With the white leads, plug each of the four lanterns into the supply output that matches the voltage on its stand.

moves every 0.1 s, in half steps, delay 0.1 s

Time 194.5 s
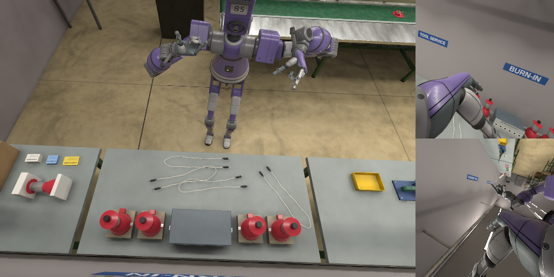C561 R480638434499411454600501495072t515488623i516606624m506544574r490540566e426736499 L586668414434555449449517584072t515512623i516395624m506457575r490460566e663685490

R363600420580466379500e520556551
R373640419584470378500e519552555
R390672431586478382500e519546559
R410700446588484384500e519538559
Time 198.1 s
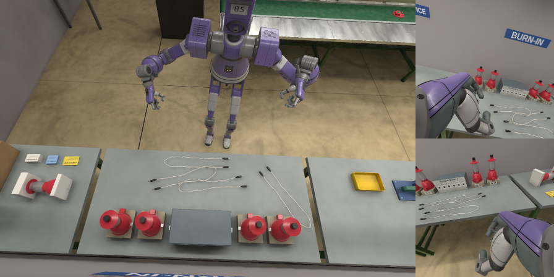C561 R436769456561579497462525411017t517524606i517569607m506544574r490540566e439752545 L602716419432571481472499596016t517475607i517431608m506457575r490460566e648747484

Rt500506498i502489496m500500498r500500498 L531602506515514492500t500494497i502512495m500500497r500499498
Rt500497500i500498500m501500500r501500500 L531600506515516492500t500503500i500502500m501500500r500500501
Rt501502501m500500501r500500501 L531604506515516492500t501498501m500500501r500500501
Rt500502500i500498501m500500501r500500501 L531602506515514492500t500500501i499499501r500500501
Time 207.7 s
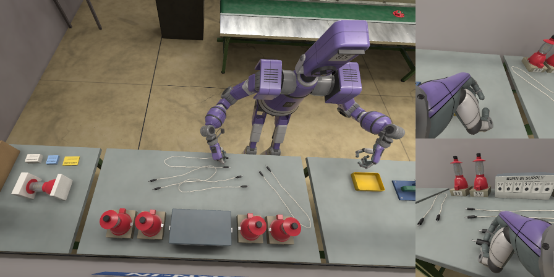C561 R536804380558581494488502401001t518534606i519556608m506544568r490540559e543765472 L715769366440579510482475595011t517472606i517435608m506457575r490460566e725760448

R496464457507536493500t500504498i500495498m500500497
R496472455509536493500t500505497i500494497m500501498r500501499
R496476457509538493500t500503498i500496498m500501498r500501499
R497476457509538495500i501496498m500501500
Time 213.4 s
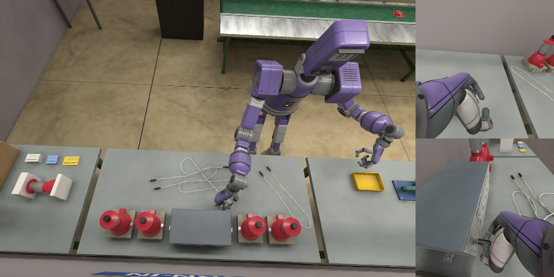C561 R531799302523582447409537517000t515536605i518557609m506545563r490543556e558760397 L715769366440579509482475595011t517472606i517435608m506457575r490460566e724760448

R501496480
R501498480500502500500
hold
hold
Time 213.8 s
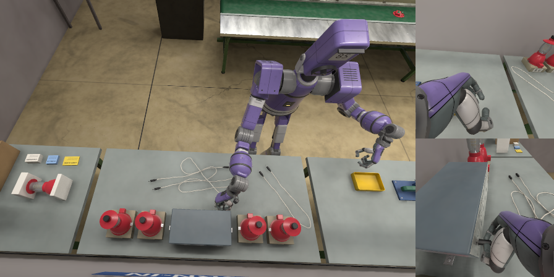C561 R531799302521582447409536520000t514537605i518558609m506545563r490543556e558759395 L715769366440579509482475595011t517472606i517435608m506457575r490460566e724760448

R499500490496492499500
R498500498494484499500
R498502504494484499500
R497502506496488499500
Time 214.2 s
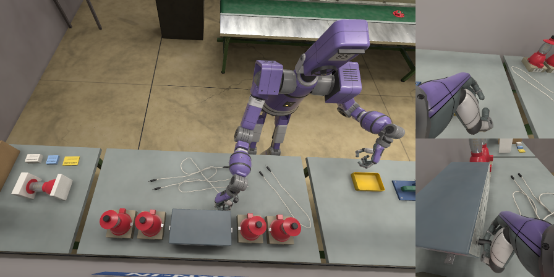C561 R531799302525581447408537513000t514537605i518558609m506545563r490543556e557761399 L715769366440579510482475595011t517472606i517435608m506457575r490460566e724760448

R498502502
R499500496500500500500t505523484i506475481m500501499r500501499
Rt505521485i506476482
Rt505524483i506474480
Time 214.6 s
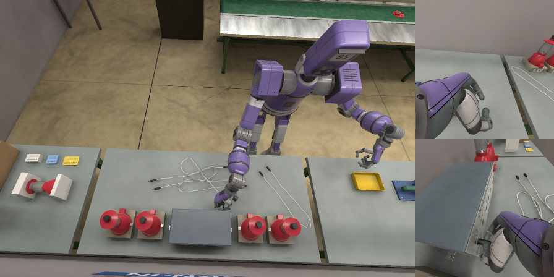C561 R530799302526580447408537510000t515537606i518557609m506545563r490543555e556761399 L715769366440579510482475595011t517472606i517435608m506457575r490460566e724760448

Rt506526480i507473477r500500501
hold
Rt504521486i505478484
Rt502508496i502491496r500500499
R498496500t500499500i500501500
R495484507t500498500
R491472519500496500500t500498500i499502500
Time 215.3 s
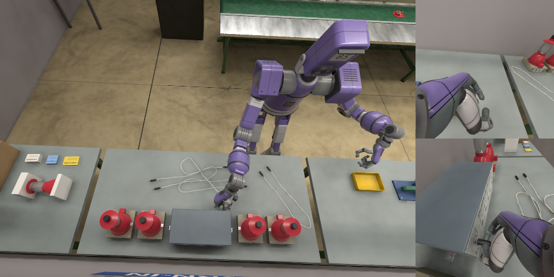C561 R530798303526580446408537510001t515535606i518558610m506546562r490544555e556761400 L715769366440579510482475595011t517472606i517435608m506457575r490460566e724760448

R489464535498488502500t500497500i500502500
R488462543496478503500t501493501i499507499m500499504r500498504
R492468543494468503500t501494500i499507499m500499506r500499505
R497476540494464503500t501496500r500499505
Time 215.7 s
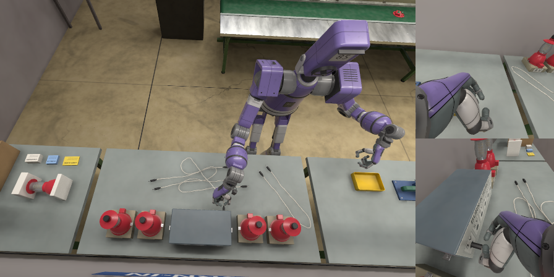C561 R528791309531580448407536500008t516531606i518562609m506545564r490542557e551765408 L715769366440579510482475595011t517472606i517435608m506457575r490460566e724760448

R497484540492462503500t501499500i500502499m500500506r500499505
R497486540492462503500m500500505r500499505
R495492540492462503500m500499505r500499505e458504557
R495496540491462505500
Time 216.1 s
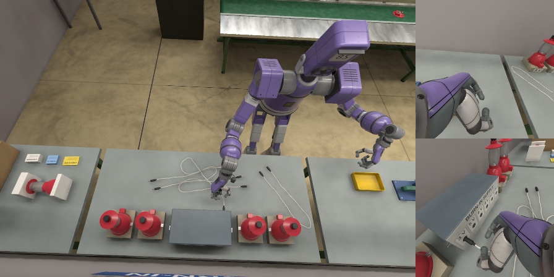C561 R528788318542578453409532473012t517528606i517566608m506544572r490541563e544767420 L715769366440579510482475595011t517472606i517435608m506457575r490460566e724760448

R491502541491462505500r500499502
R491504541492462503500m500500501
R491506541494464503500
R491508539494464503500
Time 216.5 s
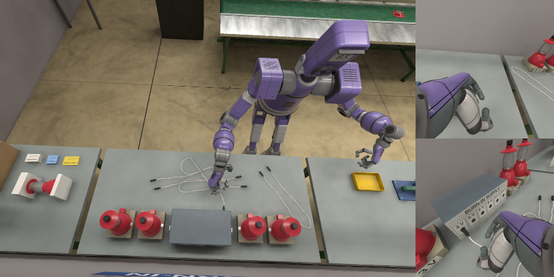C561 R527788327551577461419527448011t517528606i518566608m506543574r490540566e537766431 L715769366440579510482475595011t517472606i517435608m506457575r490460566e724760448

R491508539492462503500
R491508541492462503500
R491510541491464505500
R491510541493464505500
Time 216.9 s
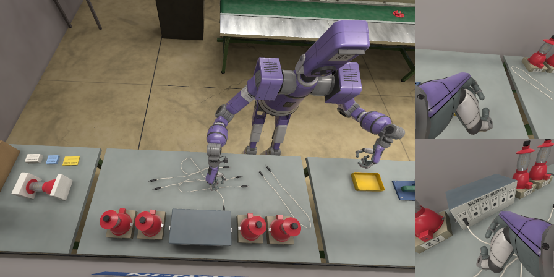C561 R525790336558577473438520425011t517528606i518566608m506543574r490540566e531764440 L715769366440579510482475595011t517472606i517435608m506457575r490460566e724760448

R491510539494462503500
R491508539492462503500
R491508541491462505500
R493508541493462505500
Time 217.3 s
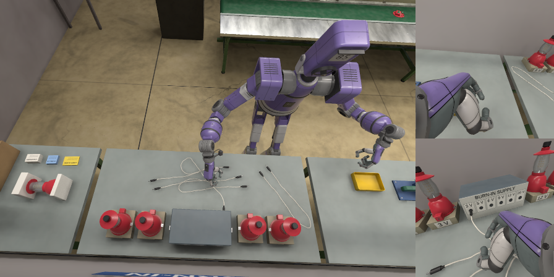C561 R524791344561577483456515411011t517528606i518566608m506543574r490540566e527760446 L715769366440579510482475595011t517472606i517435608m506457575r490460566e724760448

R493508541493462505500
R493508539492462503500
R493508539492462503500
R493508539491462505500
